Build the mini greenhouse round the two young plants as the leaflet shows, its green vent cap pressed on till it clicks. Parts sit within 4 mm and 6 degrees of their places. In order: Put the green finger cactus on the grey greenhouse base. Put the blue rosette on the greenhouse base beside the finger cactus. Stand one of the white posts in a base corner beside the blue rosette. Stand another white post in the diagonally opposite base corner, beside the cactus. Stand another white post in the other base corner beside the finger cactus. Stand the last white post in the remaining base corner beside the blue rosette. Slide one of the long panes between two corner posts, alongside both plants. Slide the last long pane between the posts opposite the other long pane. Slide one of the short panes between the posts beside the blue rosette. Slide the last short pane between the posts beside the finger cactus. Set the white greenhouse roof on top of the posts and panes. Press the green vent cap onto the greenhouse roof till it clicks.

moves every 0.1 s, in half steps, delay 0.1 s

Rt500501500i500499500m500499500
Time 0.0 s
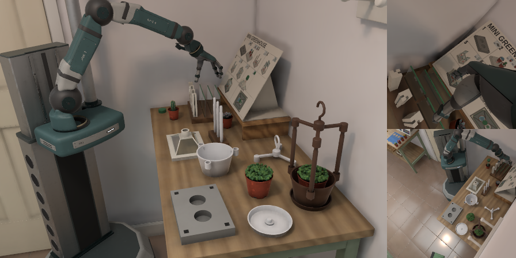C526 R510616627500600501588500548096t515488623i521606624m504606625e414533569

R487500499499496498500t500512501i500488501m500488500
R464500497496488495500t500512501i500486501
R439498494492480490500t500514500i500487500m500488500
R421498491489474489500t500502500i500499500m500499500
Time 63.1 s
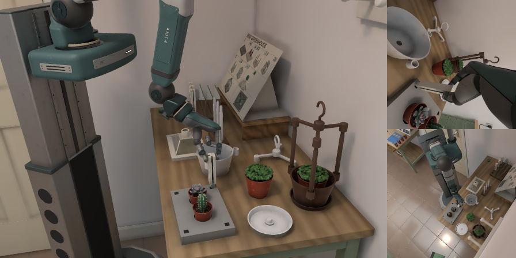C526 R507626465512587452598498520007t515532624i515562625m506545564e488491475

R496514520506500502500
R497514514
R499512508
R498510504
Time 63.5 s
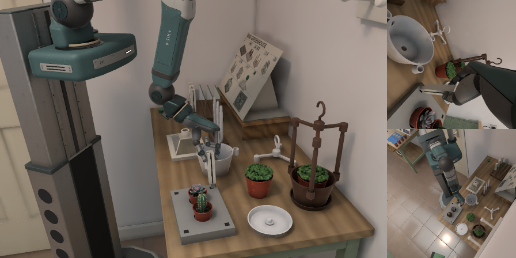C526 R506628469511589455598498520007t515532624i515562625m506545564e489493477

R500508502
hold
R500504500
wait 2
R500490500500500502500
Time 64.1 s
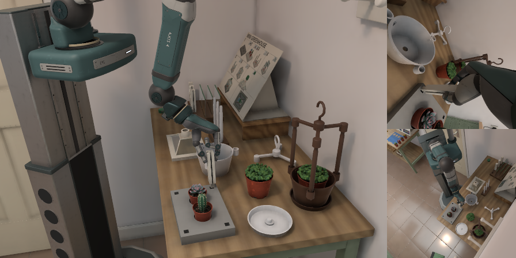C526 R506629469511589455598498520007t515532624i515562625m506545564e490495477

R500480500500500504500
R502482498500498506500
R502492496501498510500
hold
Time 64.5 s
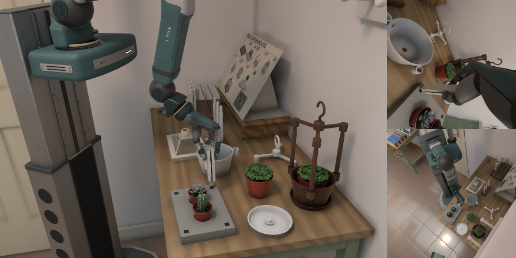C526 R506626469509589456598500521007t516532624i515562625m506545564e488491478

Rt500506498
hold
R500498500
hold
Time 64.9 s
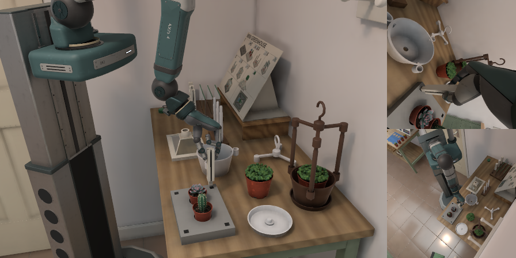C526 R506626468507590456598503521007t516532624i515562625m506545564e488489478

hold
hold
R498506502496498496500
R498512502493496492500
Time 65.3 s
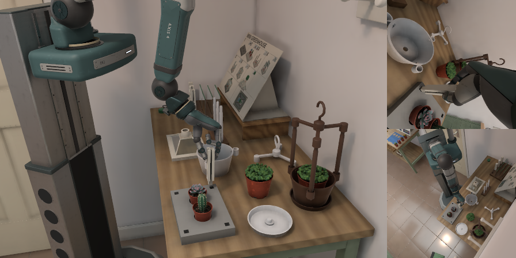C526 R506626469508589455598502522007t515532624i515562625m506545564e488490478

R498514502
R498512500
R500510500
R500512500
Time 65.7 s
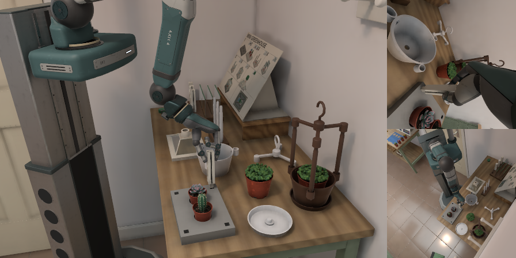C526 R506629469510588454597500523007t515532624i515562625m506545564e489493477

R500512500
R500512498
R500510498
R500510500
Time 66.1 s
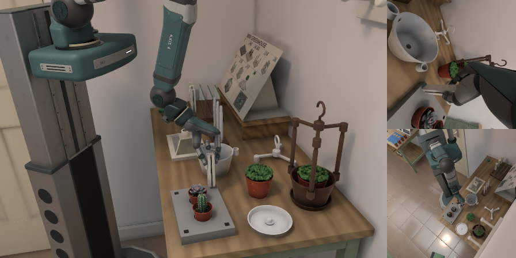C526 R506631468510588454597501523007t515532624i515562625m506545564e490496477

R500508500
R500506500
R500504500
R500502500
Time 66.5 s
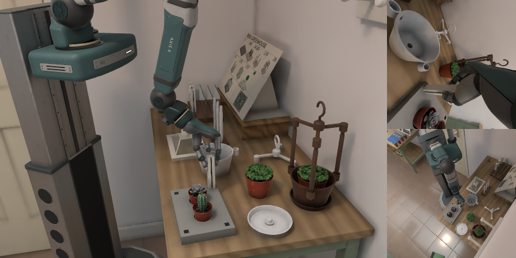C526 R506633468510588454597500523007t515532624i515562625m506545564e491498477

hold
Rt499506498i501493498
hold
hold
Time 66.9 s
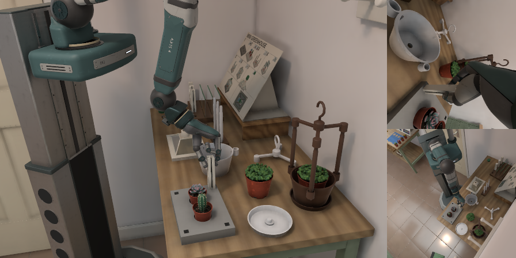C526 R506633468510588454597500523007t515532624i515562625m506545564e491498477

Rt500503499i500497499
Rt501500500i500501500
Rt500498500i500502500
Rt500496500i500504500
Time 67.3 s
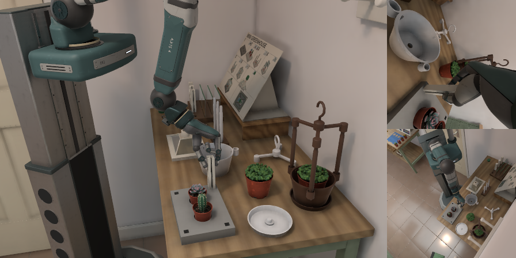C526 R506633468510588454597500523008t515531624i515563625m506545564e491498477

Rt500496500i500504500
Rt500496500m500500502
Ri500502500m500499506
Rm500499507
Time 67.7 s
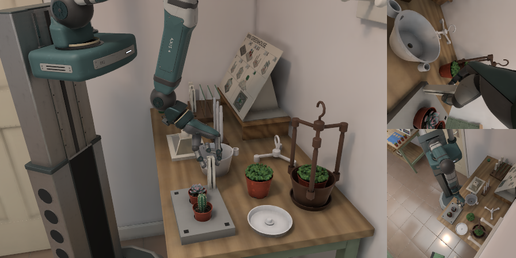C526 R506633468510588454597500523015t515526624i515568625m506545565e491498477

Ri500501500m500499506
Rm500500505
Rm500500502
Rm500500502
hold
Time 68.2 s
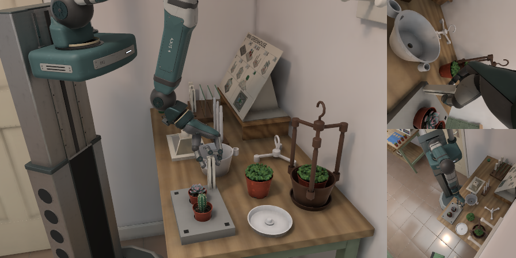C526 R506633468510588454597500523016t515525624i515569625m507543573e491498477

R500486500
R500460500
R502440504498498500500t500498500i500501500
R505436512498496500500
